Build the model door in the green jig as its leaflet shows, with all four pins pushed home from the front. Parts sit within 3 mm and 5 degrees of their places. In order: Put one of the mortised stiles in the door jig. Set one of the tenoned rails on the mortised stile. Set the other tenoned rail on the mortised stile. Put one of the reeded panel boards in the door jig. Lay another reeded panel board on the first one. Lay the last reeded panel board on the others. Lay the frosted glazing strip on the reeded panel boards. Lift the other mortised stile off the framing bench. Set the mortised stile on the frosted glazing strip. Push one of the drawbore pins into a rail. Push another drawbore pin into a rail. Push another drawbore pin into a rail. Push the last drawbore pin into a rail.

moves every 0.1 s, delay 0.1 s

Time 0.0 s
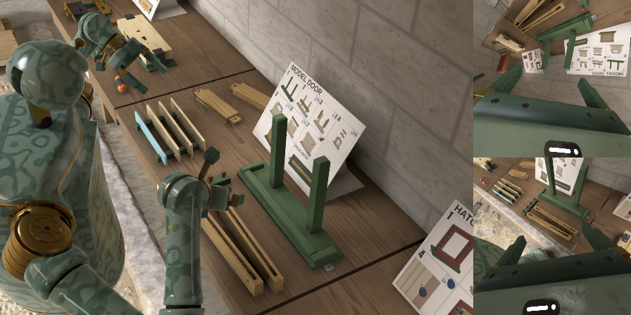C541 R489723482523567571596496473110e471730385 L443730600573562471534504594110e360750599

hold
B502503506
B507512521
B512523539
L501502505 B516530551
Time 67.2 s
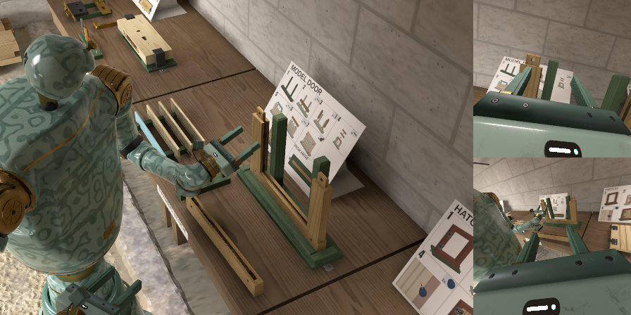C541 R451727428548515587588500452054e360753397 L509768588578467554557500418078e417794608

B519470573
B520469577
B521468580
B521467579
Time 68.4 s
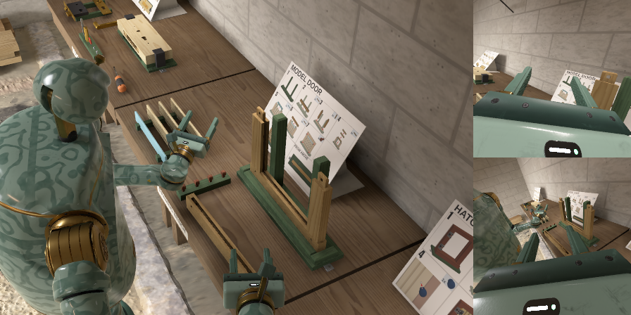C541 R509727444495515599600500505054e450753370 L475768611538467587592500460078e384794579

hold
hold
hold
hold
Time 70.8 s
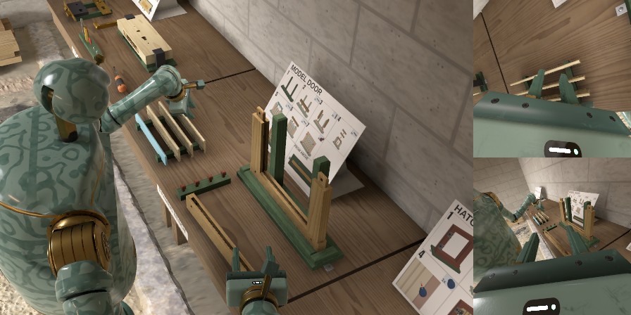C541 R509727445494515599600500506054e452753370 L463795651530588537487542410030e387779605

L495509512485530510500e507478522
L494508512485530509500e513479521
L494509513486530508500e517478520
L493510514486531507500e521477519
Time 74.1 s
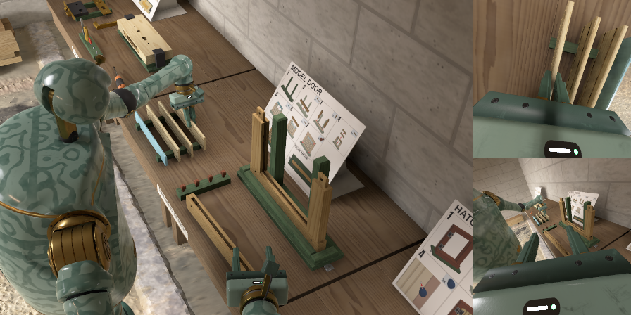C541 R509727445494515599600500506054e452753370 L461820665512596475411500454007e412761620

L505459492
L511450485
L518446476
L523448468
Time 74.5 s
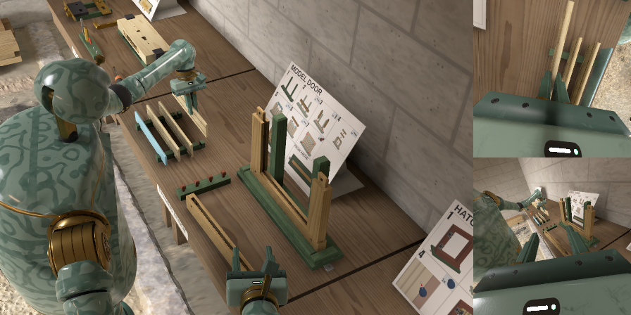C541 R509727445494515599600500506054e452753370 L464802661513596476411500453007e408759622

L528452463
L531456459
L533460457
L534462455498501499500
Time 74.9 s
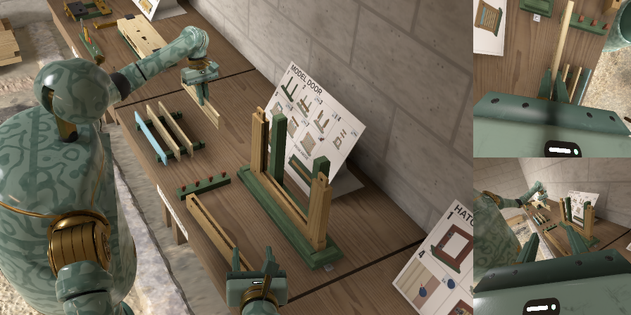C541 R509727445494515599600500506054e452753370 L476782645512596476411500454007e408751626

L535464454
L536466453
L536468452499500500500
L537469451e534480495
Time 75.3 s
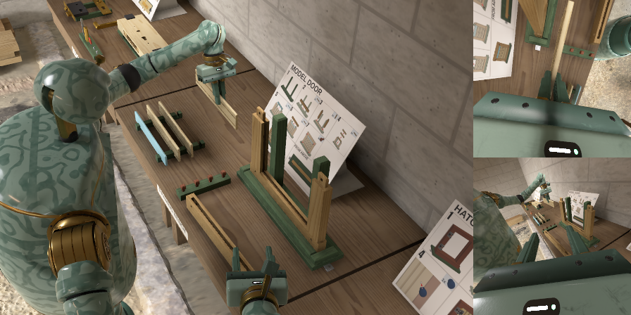C541 R509727445494515599600500506054e452753370 L491768626512596475411499455007e417744627

L538471451
L538472451
L538474451
L538475451
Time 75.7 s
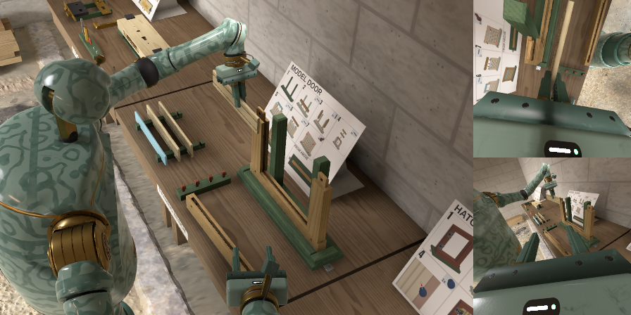C541 R509727445494515599600500506054e452753370 L506756606511596475411499455007e433736623

L539477450
L539478450
L540481449
L540483450
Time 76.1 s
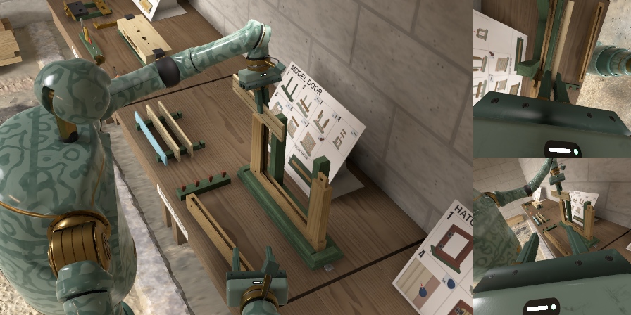C541 R509727445494515599600500506054e452753370 L522747585511596475411499455007e450729612

L540488450
L538494454
L531505464
L523514476
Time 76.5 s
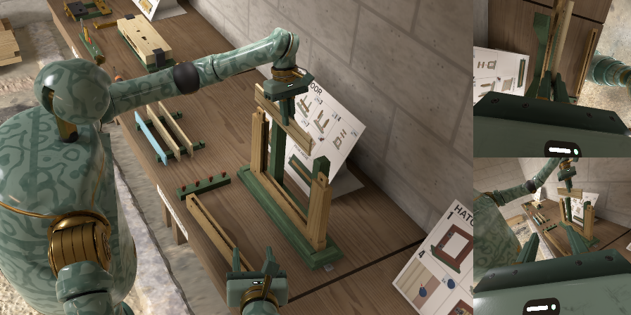C541 R509727445494515599600500506054e452753370 L538744565511596475410498455007e466722594

L513520489
L505521497
L501520500
L500515501
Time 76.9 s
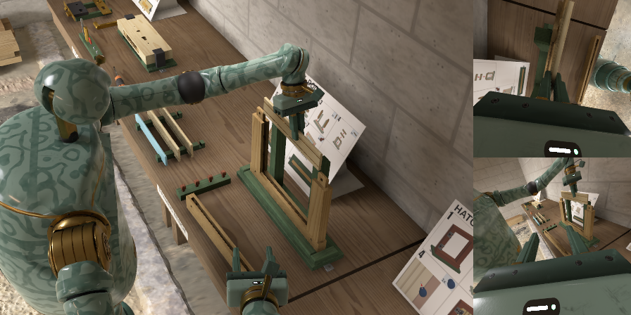C541 R509727445494515599600500506054e452753370 L543752560512596475411499455007e470724586

L499509500
L499504500
L499502500
hold
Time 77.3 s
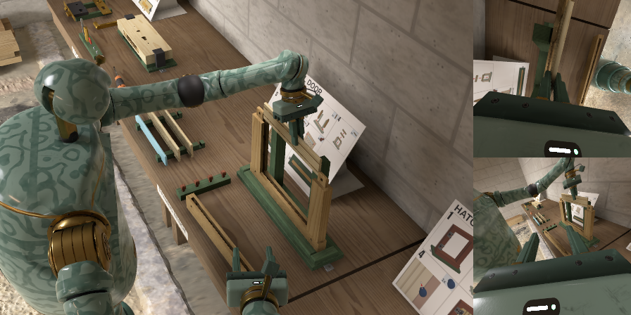C541 R509727445494515599600500506054e452753370 L543756560512596475411499455007e469728587

L500500500
hold
hold
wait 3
L498499501
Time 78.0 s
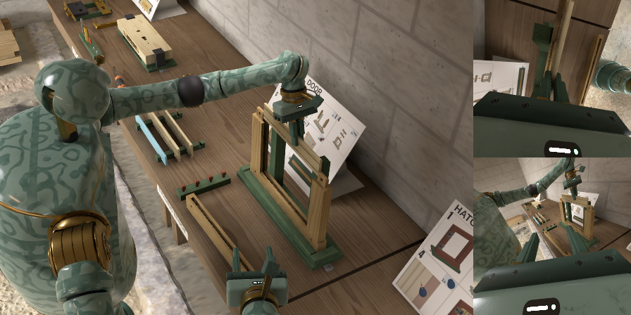C541 R509727445494515599600500506054e452753370 L543756560512596475411499455007e469728586

hold
hold
hold
hold
L500502500
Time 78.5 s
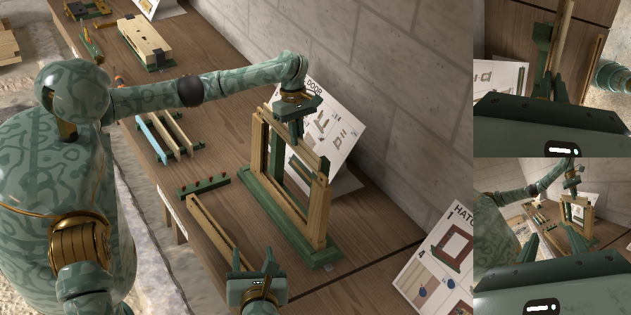C541 R509727445494515599600500506054e452753370 L543756560512596475411499455007e469728587

L500505500501499500500
L500507500
L499506500
L499507501
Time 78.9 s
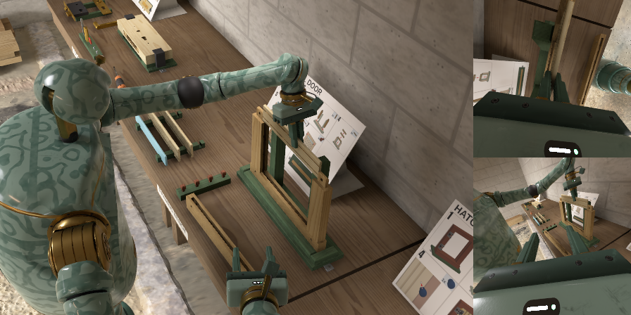C541 R509727445494515599600500506054e452753370 L543758560512596476411499454007e469729587

L499510501
L500518500
L500526499
L499532500
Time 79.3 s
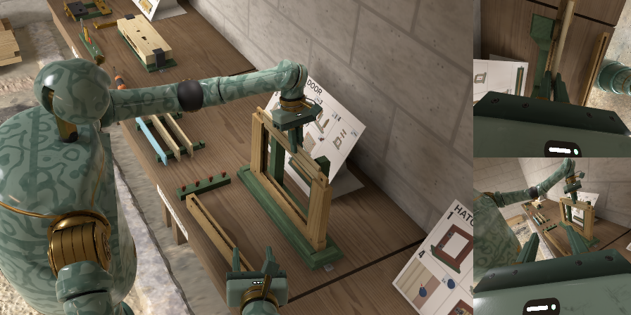C541 R509727445494515599600500506054e452753370 L543764561512596476411500454007e468732587

L499535500
L499537500
L500538500
L500537500
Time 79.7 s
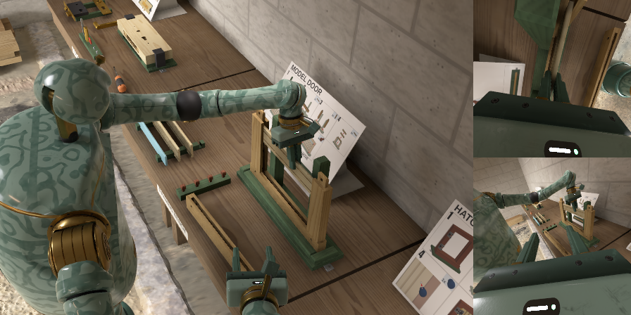C541 R509727445494515599600500506054e452753370 L543779560512596476411499455007e467741587

L499537500500500500500
L499536500
L499536500
L500536500
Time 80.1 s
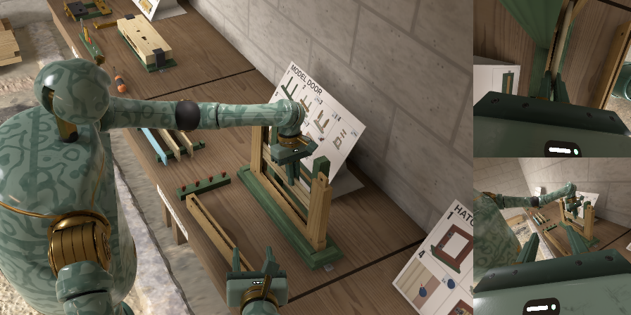C541 R509727445494515599600500506054e452753370 L543795560512596475411499455007e465748585

L499534500
L499525500
L499517500
L500511500
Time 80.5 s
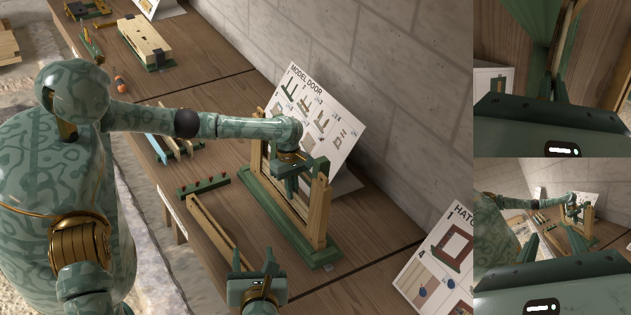C541 R509727445494515599600500506054e452753370 L542808560512596475411499454007e464753583

L500509500
hold
L499501500
hold
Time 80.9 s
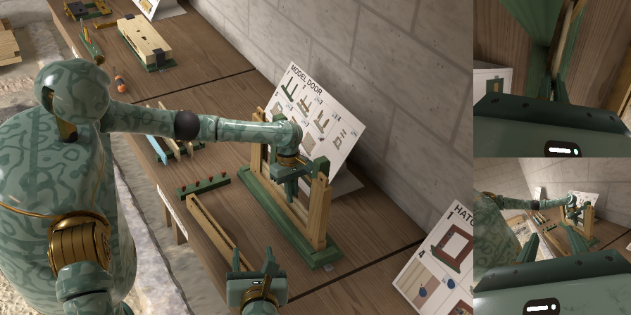C541 R509727445494515599600500506054e452753370 L542811560512596475411499455007e464754581

hold
L499501500500500500523
hold
hold
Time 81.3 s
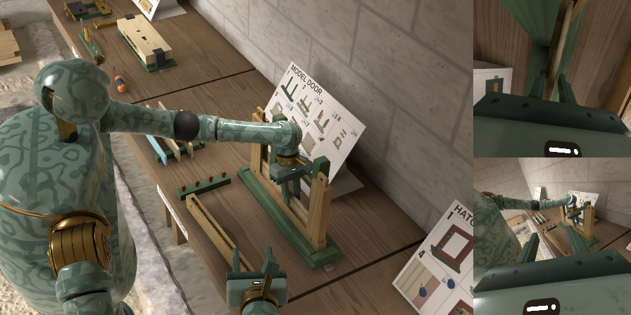C541 R509727445494515599600500506054e452753370 L542811560512596475411500455030e464754582

hold
L500494500
L500486499
L498478498
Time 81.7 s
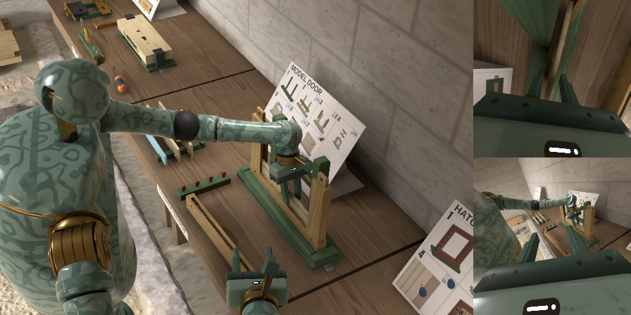C541 R509727445494515599600500506054e452753370 L542810560512596475411500454030e464754582

L495472497
L485470493
L471471484
L459478479
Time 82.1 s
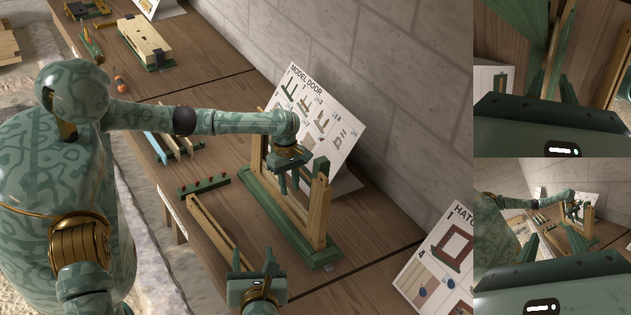C541 R509727445494515599600500506054e452753370 L538798558513596476411500454030e462753586

L455485477
L459492481
L467497489
L474500503497501500500
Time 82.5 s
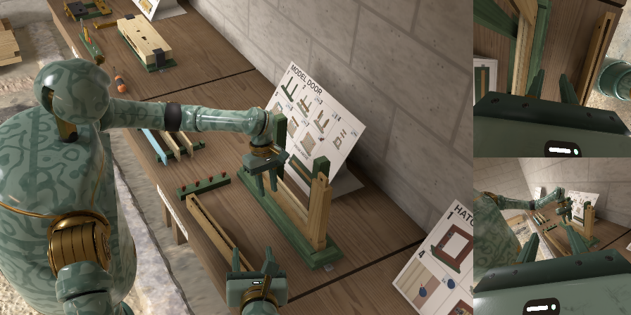C541 R509727445494515599600500506054e452753370 L522792550513596476411501454030e453757596

L476502519493501498500
L475502534487500495500
L474502544481500491500
L474502550477500489500e433515529
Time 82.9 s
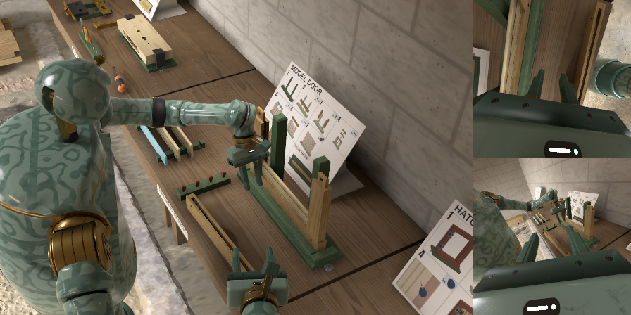C541 R509727445494515599600500506054e452753370 L512793559518591463411500454030e441761607

L476501553476500487500e435512521
L476500554477500488500e443507514
L476500555479500489500
L474501556482500491500
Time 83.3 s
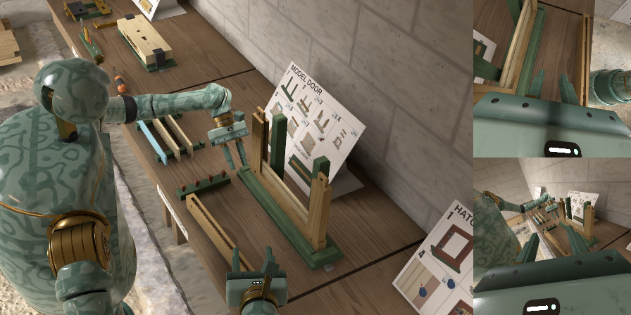C541 R509727445494515599600500506054e452753370 L502793582533570437411500454030e415765616

L472503556487500493500
L469504555493500496500
L467506555499500500500
L464508555506500504500
